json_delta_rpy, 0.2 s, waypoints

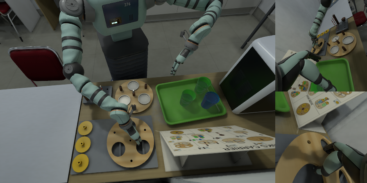R 656 -132 22, 0 0 -100, 97 25 0, 31, tips 13 20 103, 20 65 104, 5 61 104. L 433 198 204, 0 0 -100, -49 87 0, 81, tips 13 10 103, 18 -89 104, 3 -89 105. Base. Camera 829 -149 756, -51 14 -85, 33 94 -4

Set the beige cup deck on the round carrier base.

{"right": {"position": {"x": -0.4, "y": -0.3, "z": 0.6}, "rotation": {"roll": -0.4, "pitch": -0.1, "yaw": 0.0}, "grip": 0.22, "thumb": {"thumb_x": 2.1, "thumb_y": 18.4, "thumb_z": -4.0}, "index": {"index_x": -1.0, "index_y": -17.7, "index_z": -3.0}, "middle": {"middle_x": 0.0, "middle_y": -7.7, "middle_z": -1.2}}, "left": {"position": {"x": -0.2, "y": -0.1, "z": 0.0}, "thumb": {"thumb_x": 0.0, "thumb_y": -0.1, "thumb_z": 0.0}, "index": {"index_x": 0.1, "index_y": 0.1, "index_z": 0.0}}, "base": {"forward": 0.0, "left": -0.2, "turn_left": 0.0}}
